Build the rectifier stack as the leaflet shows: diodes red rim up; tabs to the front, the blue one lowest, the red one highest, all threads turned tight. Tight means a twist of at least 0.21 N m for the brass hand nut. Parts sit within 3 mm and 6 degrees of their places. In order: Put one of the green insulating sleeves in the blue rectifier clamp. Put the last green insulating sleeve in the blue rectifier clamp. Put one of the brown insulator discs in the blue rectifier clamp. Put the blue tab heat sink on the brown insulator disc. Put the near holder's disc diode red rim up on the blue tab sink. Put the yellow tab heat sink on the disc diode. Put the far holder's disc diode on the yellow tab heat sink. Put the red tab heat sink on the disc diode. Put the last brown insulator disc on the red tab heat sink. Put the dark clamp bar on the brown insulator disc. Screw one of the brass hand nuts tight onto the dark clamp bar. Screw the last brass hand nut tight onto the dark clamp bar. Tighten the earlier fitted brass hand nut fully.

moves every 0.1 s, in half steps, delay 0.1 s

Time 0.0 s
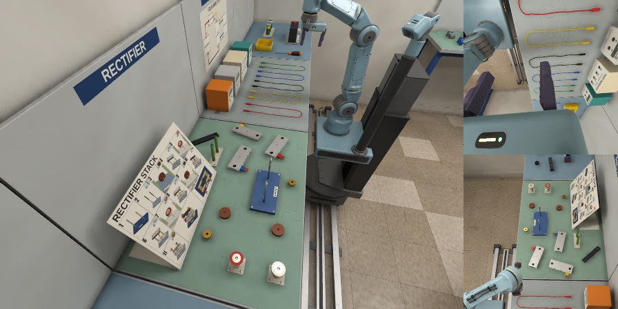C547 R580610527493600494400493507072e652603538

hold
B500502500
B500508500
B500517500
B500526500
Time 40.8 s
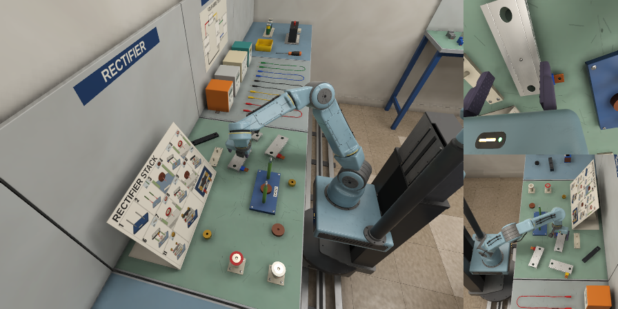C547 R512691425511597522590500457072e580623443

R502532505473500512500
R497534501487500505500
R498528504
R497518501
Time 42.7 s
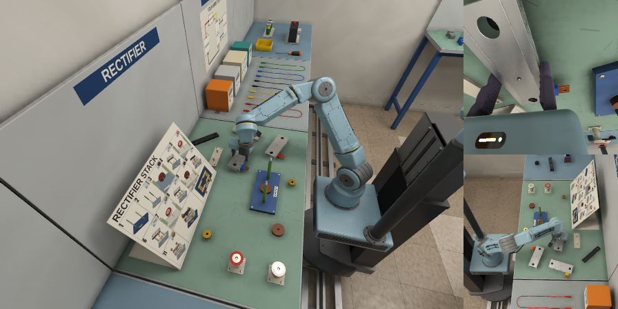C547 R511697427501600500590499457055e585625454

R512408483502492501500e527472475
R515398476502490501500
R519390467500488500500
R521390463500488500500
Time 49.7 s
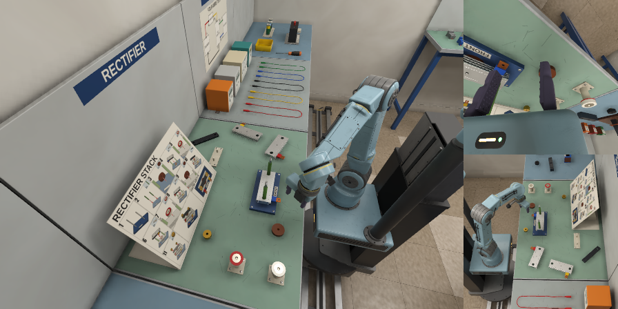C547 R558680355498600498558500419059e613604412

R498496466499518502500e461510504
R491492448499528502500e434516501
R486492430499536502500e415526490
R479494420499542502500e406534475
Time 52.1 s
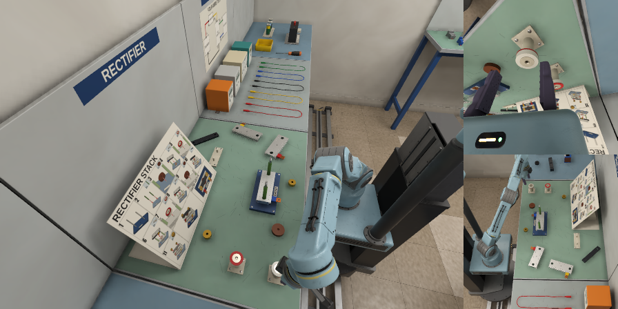C547 R534676294484598511444500417059e575633363

R488530512531498547500
R488530512528500544500e523500478
R489528515521500531500
R487528514511500518500
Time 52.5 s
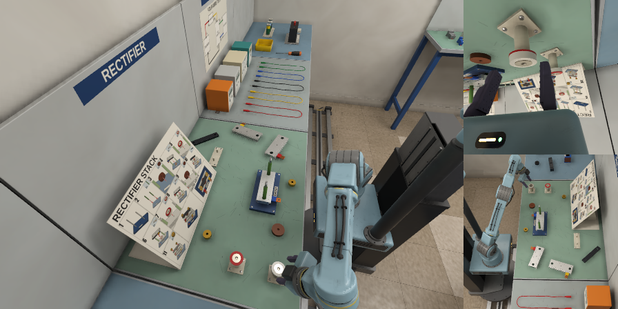C547 R531683297453583531444500417059e581632358

R488522512
R491518511
R496510509
R499502506502500501460
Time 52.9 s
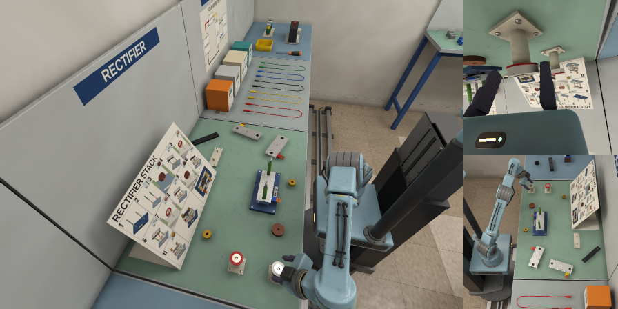C547 R529688300447577535444500417059e581632358

R501500503502500501460
R502500501500500500460
hold
R500500500
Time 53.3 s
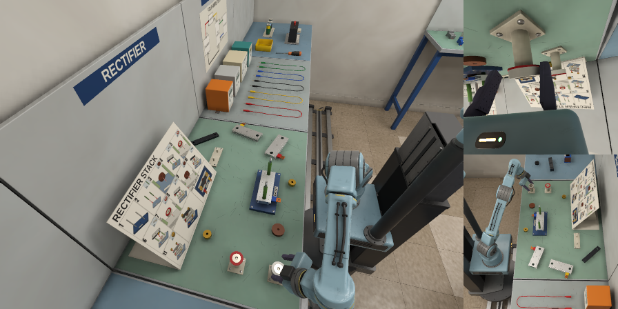C547 R529688301446576536444500417059e581632358

hold
R500500500500500500460
R500500500500500500460
R500500500500500500490
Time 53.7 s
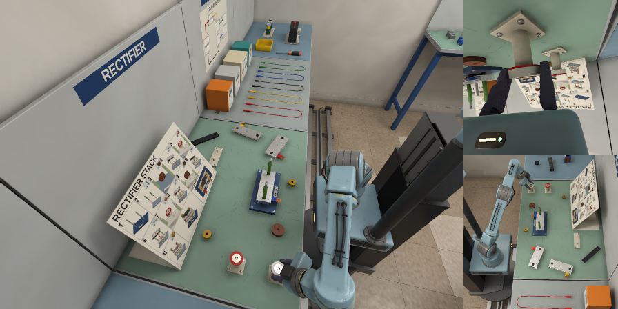C547 R529688301446577536444500417042e581632358

R500500500500500500490
R500500500500500500490
hold
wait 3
R500490500
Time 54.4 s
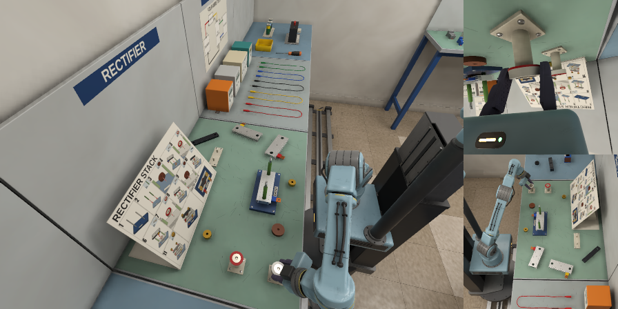C547 R529688301446577536444500417041e581632358

R498480504499500497500
R493476516493502490500
R484480535487504481500
R474494556477506468500e476478568
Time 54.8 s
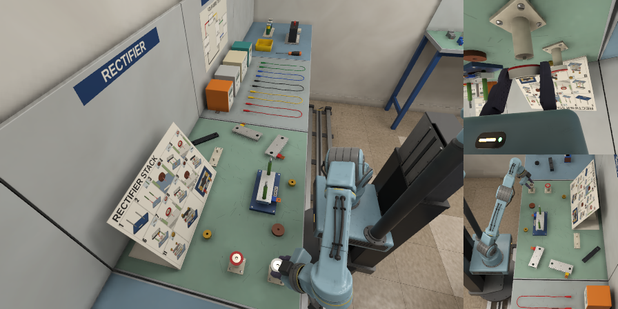C547 R528685303451580534444500417041e581631360

R469510574470508455500e465480587
R465516581465510451500
R465514581464510453500
R465514581462510452500
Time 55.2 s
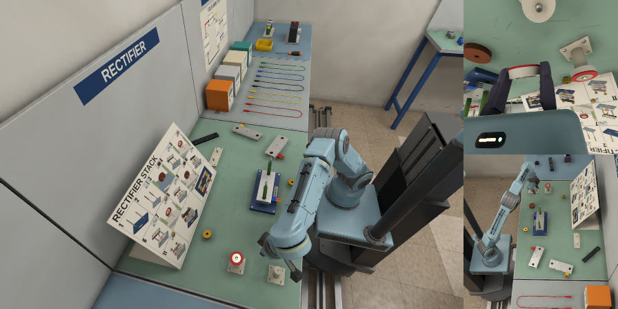C547 R521686319481597515438500421041e573627378

R463514582461510451500
R462514584458510452500
R462512584458510452500e441540605
R462510584458510452500
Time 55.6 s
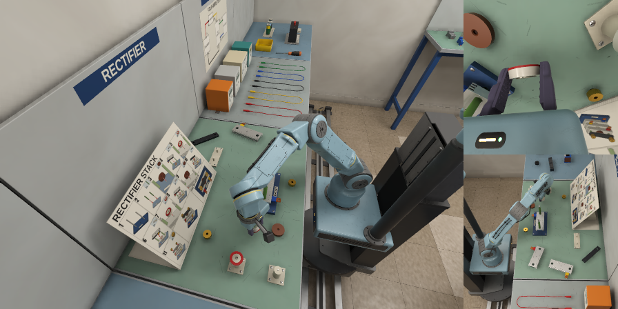C547 R513689336515598485432499426041e563629400

R459510585457510454500
R461508581456508456500
R459506580455510458500
R465506568463508466500
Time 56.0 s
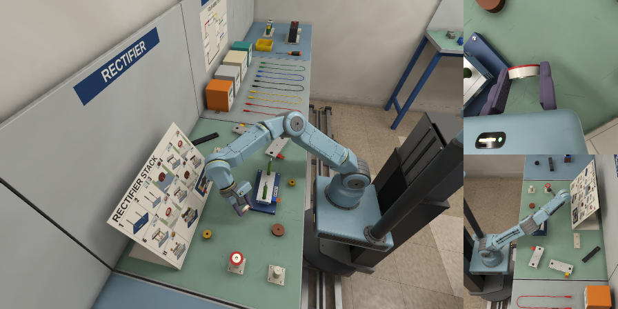C547 R504691355544577454427500431041e552642421

R478504549474506475500
R489502524486502487500
hold
R500500500498500499500
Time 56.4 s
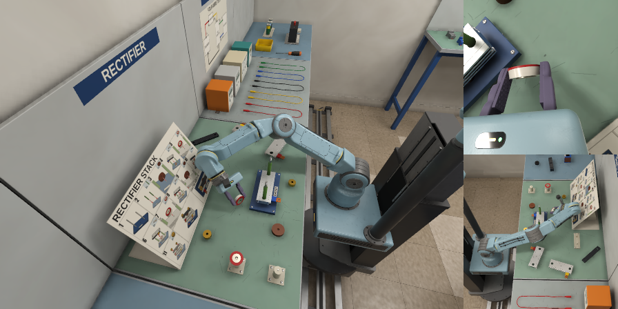C547 R500691364552561440425499434041e546653431

R500500500
hold
R501506498
R500514500
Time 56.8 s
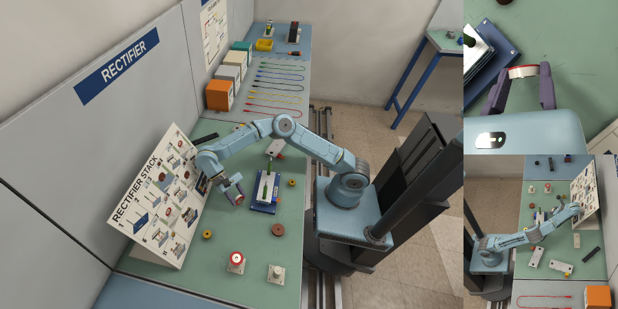C547 R500691364552560440425499434041e546653431

R500520500e495512506
R500520500e495512506
R500518500e496510505
R500514500
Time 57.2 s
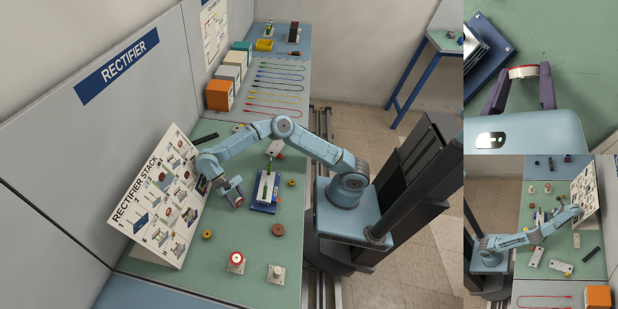C547 R500696364552560440425499434041e545655432

hold
R500504500
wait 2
R496502498502500501513
R494500495
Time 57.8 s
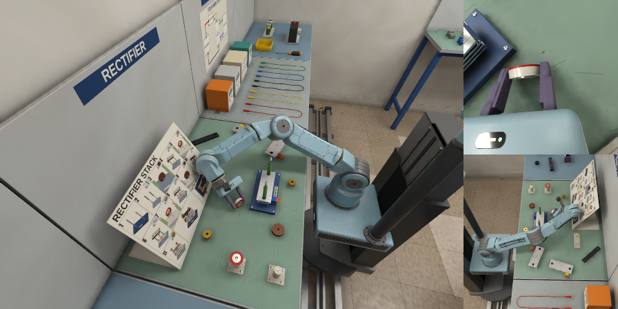C547 R500697364553560440425500434041e545656433

hold
R499500497502500501500
R500500500511500509500
R500500500522500519500
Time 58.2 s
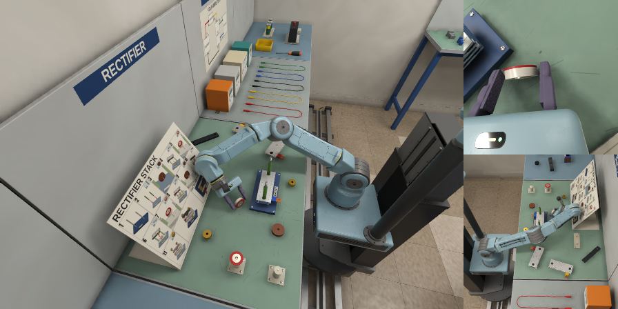C547 R499697363552562441425500434054e544656431

R500500500539500535500
R497500501556500550500
R500498500566500558500
R499500502569500560500e565414429
